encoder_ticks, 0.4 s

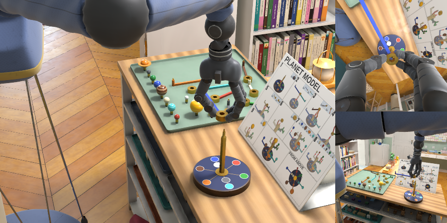R joints 110 63 -117 119 -75 1 168, 653 -404 219, 6 3 -100, 91 -41 5, 21, tips 0 -22 175, 15 20 177, -15 24 177. Torso joints 778. Base. Camera 273 -1669 1047, 15 83 -53, 98 -18 -1
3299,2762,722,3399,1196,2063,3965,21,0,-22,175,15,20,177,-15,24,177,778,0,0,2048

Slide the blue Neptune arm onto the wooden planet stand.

3309,2775,717,3391,1184,2070,3958,7,0,0,166,15,5,171,-15,3,169,777,0,0,2048
